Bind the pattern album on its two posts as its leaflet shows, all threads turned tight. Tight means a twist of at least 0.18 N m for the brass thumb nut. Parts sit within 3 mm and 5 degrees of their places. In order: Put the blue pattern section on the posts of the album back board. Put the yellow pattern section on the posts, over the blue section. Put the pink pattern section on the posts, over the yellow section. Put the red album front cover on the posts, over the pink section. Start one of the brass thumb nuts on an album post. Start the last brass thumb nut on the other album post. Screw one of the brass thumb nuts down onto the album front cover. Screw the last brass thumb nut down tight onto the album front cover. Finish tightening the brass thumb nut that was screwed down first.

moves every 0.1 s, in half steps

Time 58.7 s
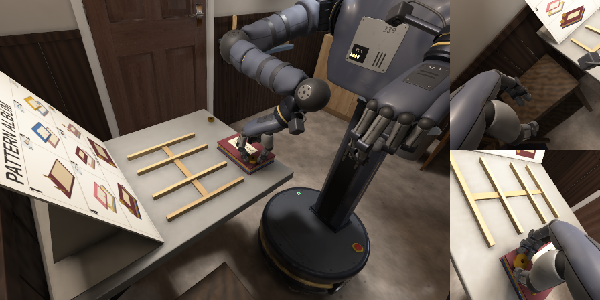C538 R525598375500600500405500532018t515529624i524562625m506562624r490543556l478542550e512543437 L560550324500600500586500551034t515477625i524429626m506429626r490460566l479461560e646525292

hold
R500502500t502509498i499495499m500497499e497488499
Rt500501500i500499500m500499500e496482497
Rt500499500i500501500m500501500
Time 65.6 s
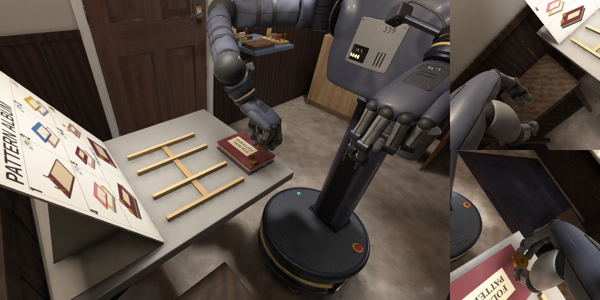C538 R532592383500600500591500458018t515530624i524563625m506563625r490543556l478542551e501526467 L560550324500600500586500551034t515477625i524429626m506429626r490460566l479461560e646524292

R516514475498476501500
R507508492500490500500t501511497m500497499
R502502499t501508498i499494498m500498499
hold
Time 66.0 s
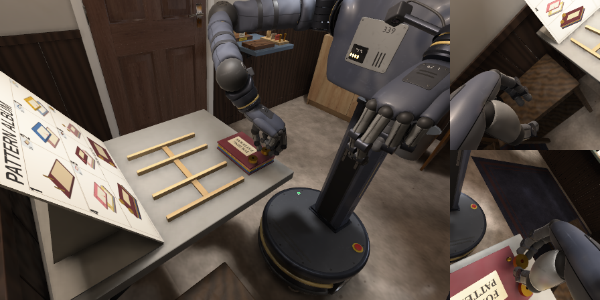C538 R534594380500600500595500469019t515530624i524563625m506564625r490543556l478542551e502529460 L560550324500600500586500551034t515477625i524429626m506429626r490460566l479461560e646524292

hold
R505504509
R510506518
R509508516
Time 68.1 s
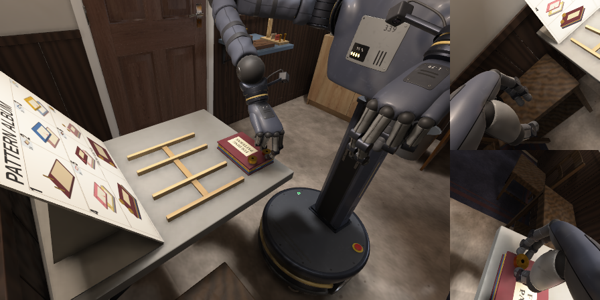C538 R536597382500600500540500408018t513530624i524562625m506563625r490543556l478542551e501515472 L561550324500600500586500551034t515477625i524429626m506429626r490460566l479461560e646524292

R501504502499546498500
R501504502500546500500t504513496
R501504502500554500500
R501504502502570499500
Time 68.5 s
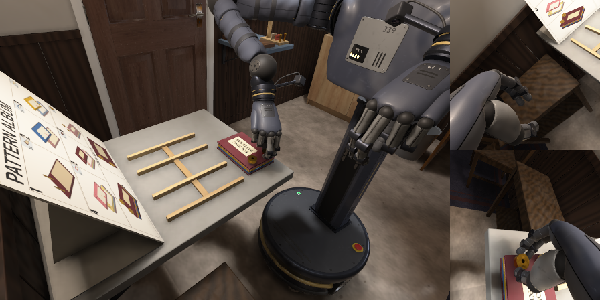C538 R536597383500600500510500400018t513530624i524562625m506564625r490543556l478542551e501518474 L560550324500600500586500551034t515477625i524429626m506429626r490460566l479461560e646524292

R500504500500584500500e501570490
R500504500500596500500
R500504500500602500500e507560437
R500504500500604500500
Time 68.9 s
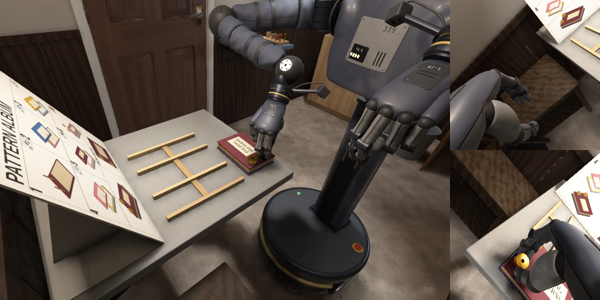C538 R536597383501600499437500422018t514530624i524563625m506564625r490543556l478542551e502532468 L560550324500600500586500551034t515477625i524429626m506429626r490460566l479461560e646524292

R500504500500604500500e519550408
R498504501502604499500e527544403
R500504500503606501500e528512396
R500504500503606501500e527474394
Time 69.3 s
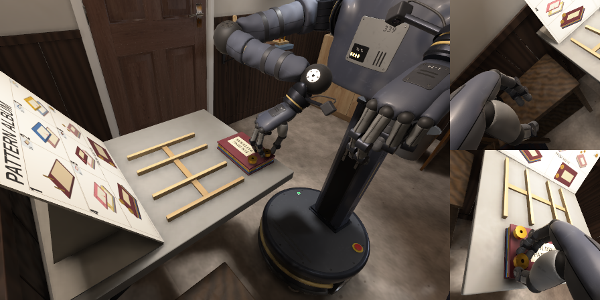C538 R536597382501600499401501489018t515530624i524563625m506563625r490543556l478542551e507540448 L560550324500600500586500551034t515477625i524429626m506429626r490460566l479461560e646524292

R500504500503600501500e524454410
R499502503503564501500e518466445
R499502503503526501500t504513497
hold
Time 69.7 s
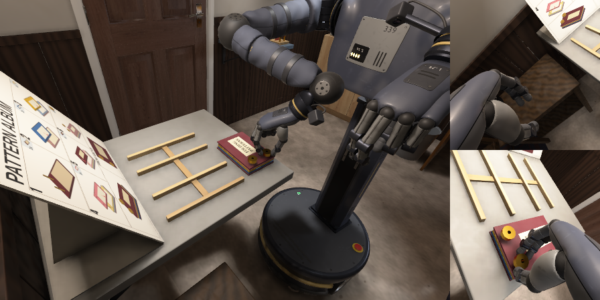C538 R536597382500600499404500528018t515530624i524563625m506563625r490543556l478542551e510533435 L560550324500600500586500551034t515477625i524429626m506429626r490460566l479461560e646524292

hold
R500500500500500500500
hold
hold
hold
R500500500
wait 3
Rt501513496
Rt501507498i499496499m500498499
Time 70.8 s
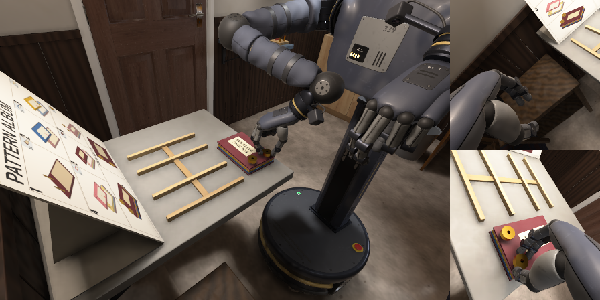C538 R536597382500600499404500528018t516530624i524563625m506563625r490543556l478542551e511533435 L560550324500600500586500551034t515477625i524429626m506429626r490460566l479461560e646524292

R498504501t501500500i500499500m500499500e499490498
Rt500498500i500502500m500501500e500484496
R500504500500498500500t500498500i500503500m500503500e500482496
R500496500t500497500i500504500m500505500e497480499
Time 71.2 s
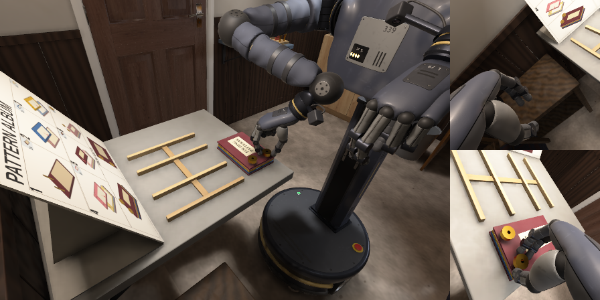C538 R536598382500600499404500527022t516527624i524565625m506564625r490543556l478542551e510530434 L560550324500600500586500551034t515477625i524429626m506429626r490460566l479461560e646524292

R501478502t500493500i500508500m500509500r500499502l500499501e496488505
R497468506500492500500t500485500i500515500m500516500r500498506l500498504e491492516
R487468514500476500500t500478500i500522500m500522500r500499505l500499503
R477478521500458500500t500475500i500525500m500525500r500499503l501499505 L494504510
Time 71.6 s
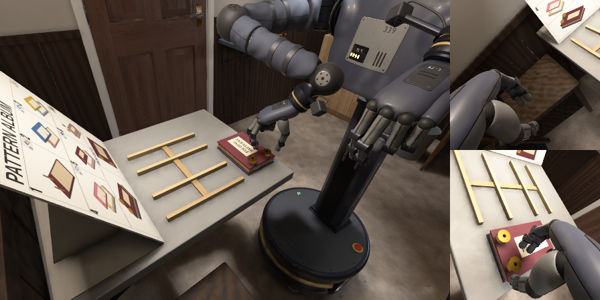C538 R535592384500600499402500519053t516513624i524580626m506581625r490541560l478540554e508527438 L560550324500600500586500551034t515477625i524429626m506429626r490460566l479461560e646524292

R474490528500440500500t500477500i499522500m500525500r500500502l501499504 L484512525500496500500
R471498531500426500500t500484499i499514499r500500502l501499504e471458593 L471524543500494500500
R469500531500418500500t499491499i500507499r500500502l500500502e474458612 L456534562500494500500
R469500531500412500500i500503499r500500502e483464628 L449542573499492498500
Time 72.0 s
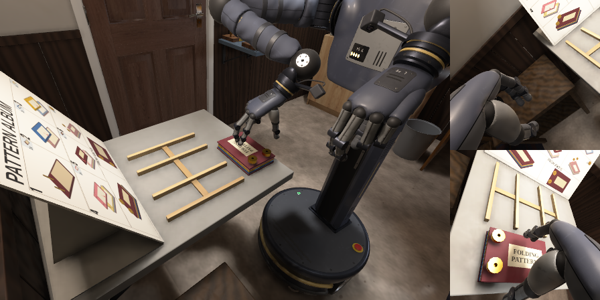C538 R529591390500600499406500467096t515489624i523602626m506605625r490541563l479539559e502518457 L555554332500600500584500554034t515477625i524429626m506429626r490460566l479461560e634526292

R470500532500406500500r500500502l500500501e492468645 L447544579499492498500
R471500531500404500500t500499500r500500502e505466643 L445542580500492500500
R473500530500404500500r500500502e516464623 L447542579498490501500
R474500528500412500500e521460589 L454540570498492501500e405516542
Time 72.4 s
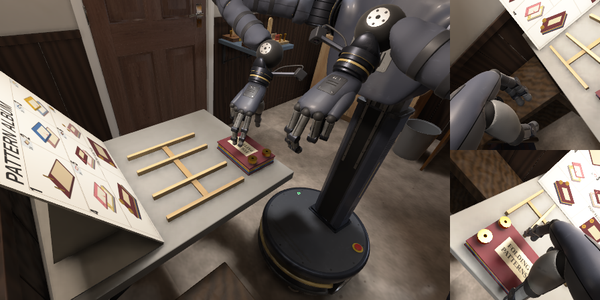C538 R523591396500600500443500418096t515488623i524605624m506606625r490541565l478539560e503511486 L544563347501600500581500558034t515477625i524429626m506429626r490460566l479461560e608532299

R477500521497428499500e520452550 L462534559501494502500e430498538
R482500517499438498500e516438512 L468528549501494502500e441492534
R485498515500446500500e517418477 L471524543500494500500e447488533
R485498510498460501500e515424465 L475522534e460488526
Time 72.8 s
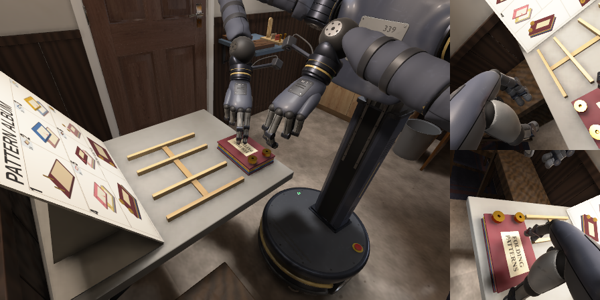C538 R518591401500600500498500400096t515488623i524605624m506606625r490541566l479539560e507497490 L535571361500600500578500563034t515477625i524429626m506429626r490460566l479461560e594531307

R484498509498472501500e510462481 L482516526501498502500e474492519
R490498507500476500500e499508510 L486514521501498502500e476500515
R493500508500476500500e493544538 L486514521500498500500
R491500509500476500500e492566543 L485516522
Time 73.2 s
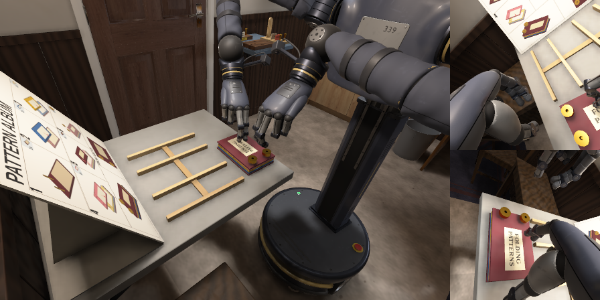C538 R516591403500600499517499402096t515488623i524605624m506606625r490541566l479539560e507497491 L531574366500600500576500565034t515477625i524429626m506429626r490460566l479461560e588530311

R492502511500476500500e495562541 L486516524500498500500
R491502512500472500500e497562533 L484524525500496500500
R483504518500460500500e498568530 L481548528500496500500
R478510523500454500500e498554517 L479568529500496500500
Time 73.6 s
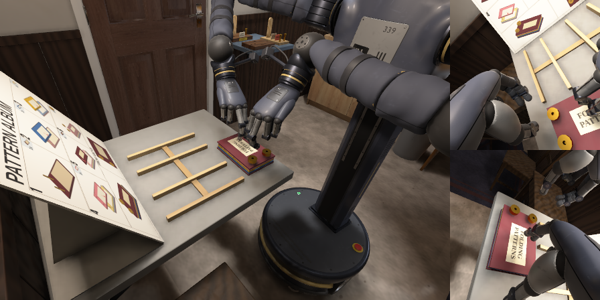C538 R513591406500600500540500408096t515488623i524605624m506606625r490541566l479539560e507511499 L527581372500600500575500566034t515477625i524429626m506429626r490460566l479461560e583534317

R481520519500466500500 L485562519
R490524510500484500500 L495544507
R496514502500494500500 L502520499
R502504499
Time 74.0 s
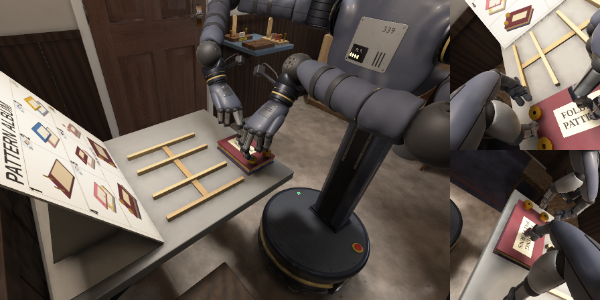C538 R510595408501600499554499416096t515488623i524605624m506606625r490541566l479539560e506516499 L525591375500600500574500567034t515477625i524429626m506429626r490460566l479461560e582540320

hold
hold
R497512499501500502500 L497514499
R497524499 L496528497
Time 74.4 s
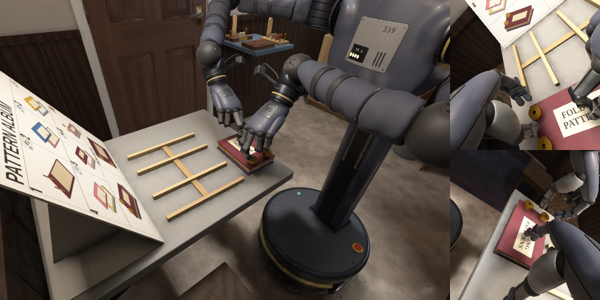C538 R510596408500600500554500416096t515488623i524605624m506606625r490541566l479539560e506517498 L525592375500600500574500567034t515477625i524429626m506429626r490460566l479461560e582540320

R497526499501500502500 L496528497
R500522500 L500522500
R501524502m500501500 L500512500
R499528503
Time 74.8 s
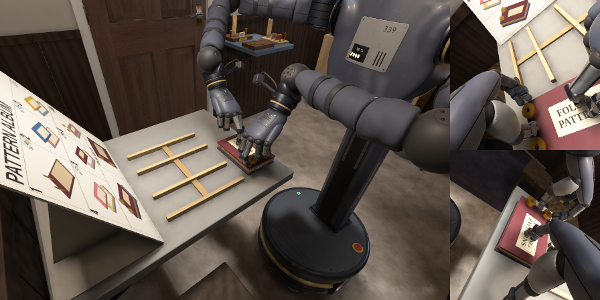C538 R510599408500600498554498416096t515488623i524605624m507605624r490541566l479539560e506519498 L525597375500600500574500567034t515477625i524429626m506429626r490460566l479461560e582543320

R499528503m500501502
Rm499501503
hold
hold
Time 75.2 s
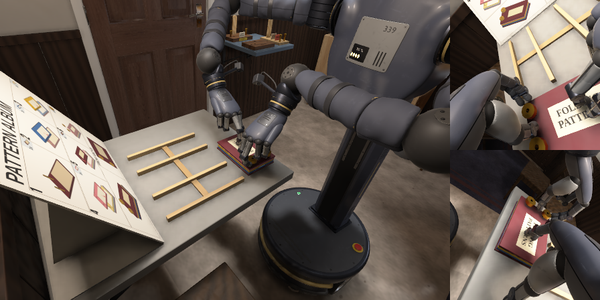C538 R510600408500600495554496416096t515488623i524606624m507606624r490541566l479539560e506520499 L525597375500600500574500567034t515477625i524429626m506429626r490460566l479461560e582543320

Rm499501503
hold
Rm498501503 L495502496
hold
hold
